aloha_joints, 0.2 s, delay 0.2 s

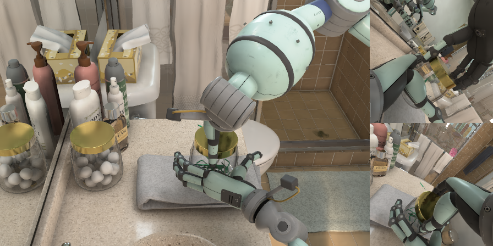R joints 127 26 -126 90 100 -112 147, 545 -272 179, 0 -12 -99, -18 -98 12, 81, tips 16 0 125, 21 95 126, 4 96 125, -12 92 122. L joints 53 -1 -68 89 -5 -28 141, 536 -291 136, 0 -100 0, -100 0 0, 96, tips 15 36 106, 21 -130 107, 4 -130 108, -13 -131 105. Torso joints 384. Camera 635 342 688, -4 -80 -60, -100 5 1
[0.919, -0.013, -1.183, 1.559, -0.092, -0.497, 2.466, 1.00, 0.015, 0.036, 0.106, 0.021, -0.130, 0.107, 0.004, -0.130, 0.108, -0.013, -0.131, 0.105, 2.220, 0.453, -2.203, 1.565, 1.743, -1.955, 2.574, 0.84, 0.016, 0.000, 0.125, 0.021, 0.095, 0.126, 0.004, 0.096, 0.125, -0.012, 0.092, 0.122, 0.384]

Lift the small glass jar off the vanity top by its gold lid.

[0.918, -0.033, -1.182, 1.541, -0.098, -0.497, 2.463, 1.00, 0.015, 0.036, 0.106, 0.021, -0.130, 0.107, 0.004, -0.130, 0.108, -0.013, -0.131, 0.105, 2.222, 0.453, -2.202, 1.565, 1.744, -1.957, 2.573, 0.69, 0.018, 0.051, 0.116, 0.020, 0.066, 0.126, 0.005, 0.078, 0.124, -0.012, 0.093, 0.122, 0.384]
